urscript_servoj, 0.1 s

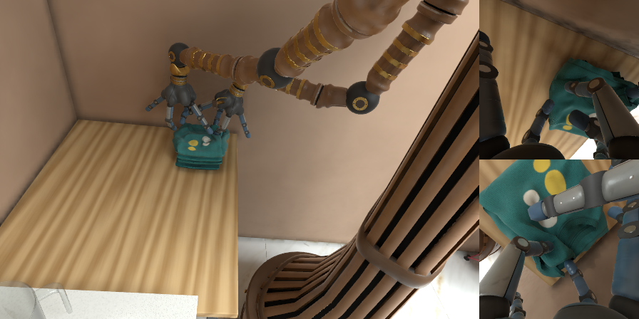R joints -22 10 6 83 9 -75 58, 667 -17 94, 25 24 -94, 73 -68 2, 38, tips 0 -29 178, 145 0 159, 0 29 177, -145 0 159. L joints -32 41 47 49 -32 -82 105, 770 103 114, -1 5 -100, 27 -96 -5, 38, tips 0 29 179, 146 0 157, 0 -28 179, -146 0 157. Torso joints 636. Camera -48 805 827, 44 -64 -63, -76 -64 12
servoj([-0.3788, 0.1826, 0.1006, 1.4421, 0.1511, -1.3114, 1.0084]) # right
rq_move(205) # right
set_thumb([0.000, -0.029, 0.178]) # right
set_index([0.145, 0.000, 0.159]) # right
set_middle([0.000, 0.029, 0.177]) # right
set_ring([-0.145, 0.000, 0.159]) # right
servoj([-0.5615, 0.7224, 0.8156, 0.8555, -0.5599, -1.4257, 1.8271]) # left
rq_move(206) # left
set_thumb([0.000, 0.029, 0.179]) # left
set_index([0.146, 0.000, 0.157]) # left
set_middle([0.000, -0.028, 0.179]) # left
set_ring([-0.146, 0.000, 0.157]) # left
set_torso([0.636])

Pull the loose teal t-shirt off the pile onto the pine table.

servoj([-0.3802, 0.1810, 0.0998, 1.4442, 0.1506, -1.3117, 1.0107]) # right
rq_move(209) # right
set_thumb([0.000, -0.026, 0.179]) # right
set_index([0.147, 0.000, 0.158]) # right
set_middle([0.000, 0.027, 0.179]) # right
set_ring([-0.147, 0.000, 0.158]) # right
set_index([0.147, 0.000, 0.157]) # left
set_middle([0.000, -0.029, 0.179]) # left
